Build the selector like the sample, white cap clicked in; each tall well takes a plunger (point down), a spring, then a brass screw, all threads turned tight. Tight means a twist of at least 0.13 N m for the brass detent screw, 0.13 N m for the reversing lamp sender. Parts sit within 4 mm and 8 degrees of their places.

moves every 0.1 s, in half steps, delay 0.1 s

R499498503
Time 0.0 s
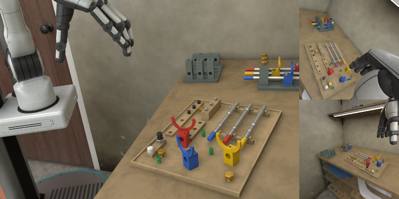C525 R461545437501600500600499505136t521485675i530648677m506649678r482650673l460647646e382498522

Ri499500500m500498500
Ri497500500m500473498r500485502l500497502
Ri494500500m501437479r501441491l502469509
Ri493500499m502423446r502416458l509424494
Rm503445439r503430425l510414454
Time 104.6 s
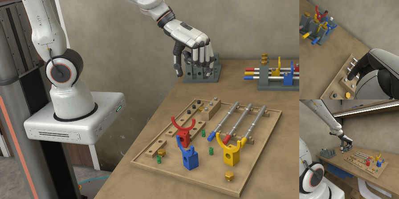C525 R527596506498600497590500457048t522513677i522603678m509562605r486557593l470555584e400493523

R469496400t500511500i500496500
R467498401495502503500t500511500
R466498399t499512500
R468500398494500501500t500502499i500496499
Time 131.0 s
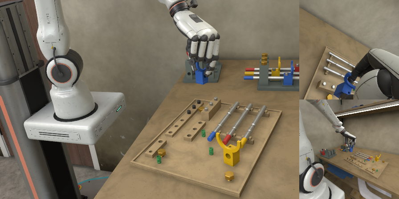C525 R534589501491599489571499430012t522542676i522588678m509564589r486561579l469560572e415492522

R513496556504462498500
R513498556502464499500
R513498558502464499500
R513498556504462498500
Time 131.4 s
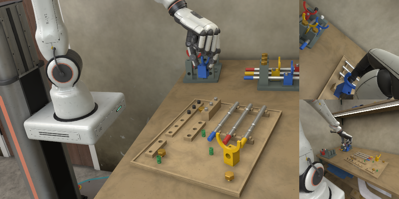C525 R538589514494599487588499453012t522542676i522588678m509564589r486561579l469560572e412492522

R514498553504462498500
R514498555504462498500
R513498556502464499500
R512498554502464499500
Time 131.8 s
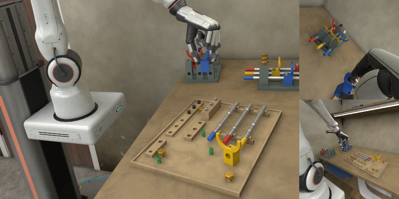C525 R541589527498599486598499481012t522542676i522588678m509564589r486561579l469560572e412492522

R514498553504464498500
R514496555504462500500
R514496555504462500500
R514498553504464498500
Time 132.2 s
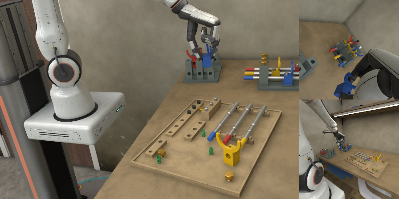C525 R544589540502599486600499510012t522542676i522588678m509564589r486561579l469560572e414492522

R514500553504464498500
R514498555502464499500
R514498553503464501500
R512498550504464500500
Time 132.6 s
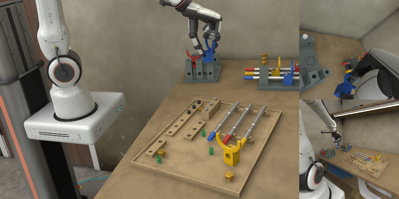C525 R547589552506599486593499537012t522542676i522588678m509564589r486561579l469560572e419492523

R507498530504478500500
hold
R499498498
R499498498
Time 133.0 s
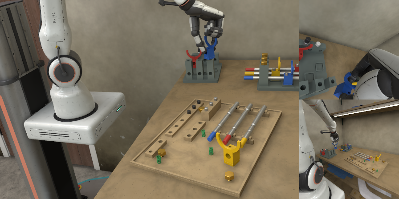C525 R549589558508599488587499549012t522542676i522588678m509564589r486561579l469560572e422493524

R499498498502500499500
hold
R501498511500492500500
R507498534500476500500
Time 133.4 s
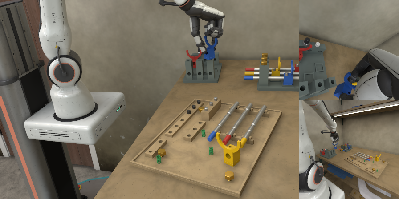C525 R549589558508599489587498550012t522542676i522588678m509564589r486561579l469560572e422493524

R513500551500466500500
R513500556502462499500
R513504556502462499500
R514508553503462501500
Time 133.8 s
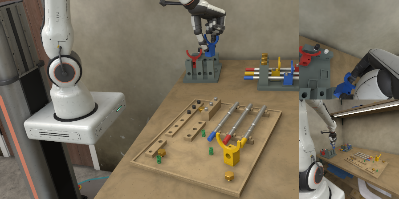C525 R552590570511599491571499570012t522542676i522588678m509564589r486561579l469560572e430494526

R514518553503462501500
R513526551504464498500
R510536546504466498500
R509548538503468501500
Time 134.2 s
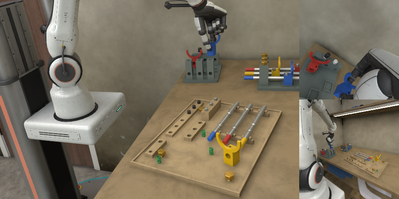C525 R555595582513599494549499587012t522542676i522588678m509564589r486561579l469560572e442497530

R506556528503474501500
R503558516502482499500
R499550507502488499500
R498538501
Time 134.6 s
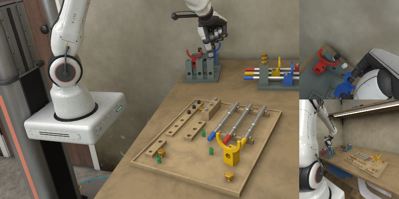C525 R557607587514599496532499595012t522542676i522588678m509564589r486561579l469560572e452501532

R497522499502498499500
R497508499
hold
hold
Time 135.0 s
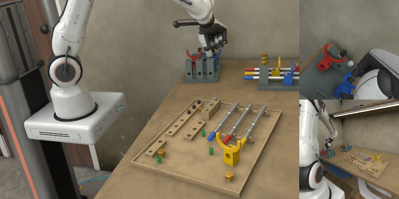C525 R557612588514599497530498595012t522542676i522588678m509564589r486561579l469560572e453502532

hold
hold
R497496497
R498496496
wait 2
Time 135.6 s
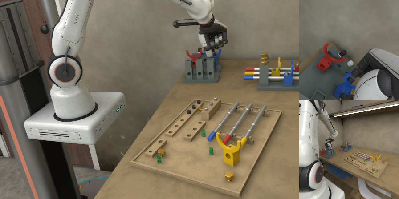C525 R557612587514599498531498595012t522542676i522588678m509564589r486561579l469560572e453502532

hold
R497498499
R497500499
R497502499
R497504499
R497504497
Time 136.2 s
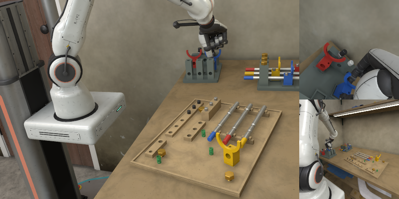C525 R557612587514599498531498595012t522542676i522588678m509564589r486561579l469560572e453502532

R497504497
R497504499
R497504499500498500500
R497502499
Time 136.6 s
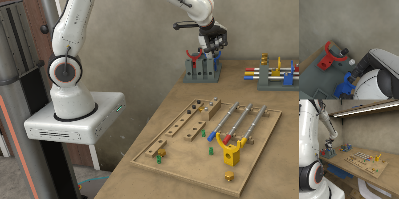C525 R557614587514599498530498595012t522542676i522588678m509564589r486561579l469560572e454503533

hold
hold
Rt501514497i502486496
Rt500505499i501495499
Rt500499500i500501500
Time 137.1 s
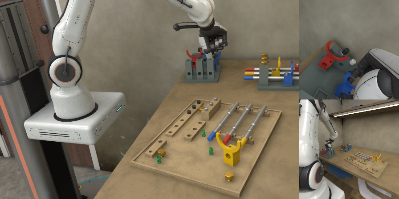C525 R557614587514599498530498595013t522542677i522588678m509564589r486561579l469560572e454503533

Rt500499500i500501500
Rt500498500i499502500
Rt500498500
Rt500495500i499507500m500499502r500499502l500499502
Rt500494500i500508500m500501505r500496504
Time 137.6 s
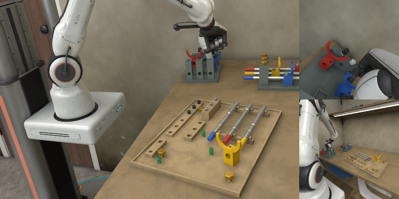C525 R557614587514599498530498595018t521538677i521592679m509564590r486560580l468559572e454503533

Rt500497500m500500507r500497509l501497507
Rt500499500m500496508r500499506l501498504
Rm500498509r500500504l501498508
Rm500500507r500500503l501499506
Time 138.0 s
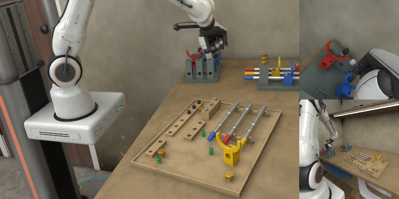C525 R557614587514599498530498595024t521535677i521599679m509560599r486557587l469556579e454503533

Rm500502505l501499506
Rm500500503r500500503
Rm500500502r500500503
Rr500500503
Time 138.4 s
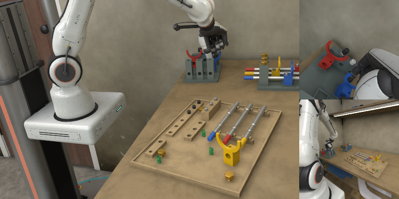C525 R557614587514599498530498595024t521535677i521599679m509562604r486557591l470555585e454503533

hold
hold
R499488498r500500501
R499476498
R499466498
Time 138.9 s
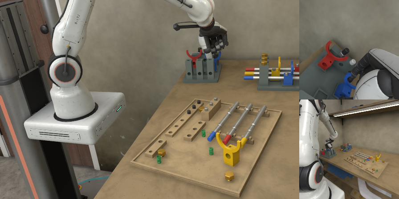C525 R557613587514599498530498595025t521535677i521599679m509562605r486557593l470555585e453502532

R497458499
R497448493500502500500
R496442482
R494446454500504500500
